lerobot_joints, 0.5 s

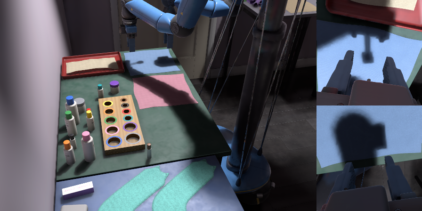R joints -31 -6 111 0 -105 -6, 350 -54 893, 0 -1 -100, 60 -80 1, 49. L joints -20 16 85 0 -101 57, 504 59 894, 0 0 -100, 60 -80 0, 49. Torso joints 772. Base. Camera -160 1284 1565, 31 -74 -60, -92 -39 1
{"right_j1.pos": -31.2, "right_j2.pos": -6.2, "right_j3.pos": 110.9, "right_j4.pos": -0.4, "right_j5.pos": -104.8, "right_j6.pos": -5.9, "right_grip.pos": 52, "left_j1.pos": -20.3, "left_j2.pos": 15.5, "left_j3.pos": 85.0, "left_j4.pos": -0.1, "left_j5.pos": -100.5, "left_j6.pos": 56.9, "left_grip.pos": 52, "t1.pos": 771.7, "forward.pos": 0.0, "left.pos": 0.0, "turn_left.pos": 0.0}

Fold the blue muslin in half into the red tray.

{"right_j1.pos": -31.1, "right_j2.pos": -6.4, "right_j3.pos": 104.0, "right_j4.pos": 0.0, "right_j5.pos": -97.4, "right_j6.pos": -4.7, "right_grip.pos": 52, "left_j1.pos": -20.3, "left_j2.pos": 15.9, "left_j3.pos": 77.3, "left_j4.pos": -0.1, "left_j5.pos": -93.2, "left_j6.pos": 56.0, "left_grip.pos": 52, "t1.pos": 771.7, "forward.pos": -0.2, "left.pos": 0.1, "turn_left.pos": 0.0}
